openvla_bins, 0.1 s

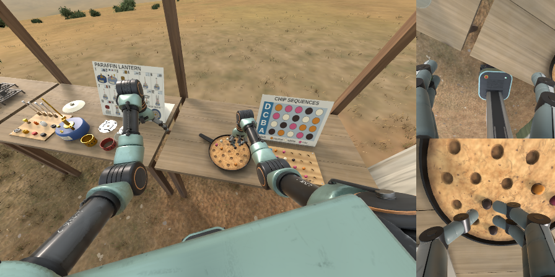R 183 34 881, 0 61 79, -98 -14 11, 19, tips 0 -19 145, 12 18 147, -12 17 146. L -282 -33 689, 0 61 79, 97 -19 14, 126, tips 0 75 145, 12 -74 147, -12 -74 147. Base. Camera 793, 0 -61 -79

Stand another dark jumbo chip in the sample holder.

128 129 130 128 128 128 39 128 128 128 128 128 128 128 128 128 128 128 128 128 128 128 255 128 128 128 128 128 128 128 128 128 128 128 128
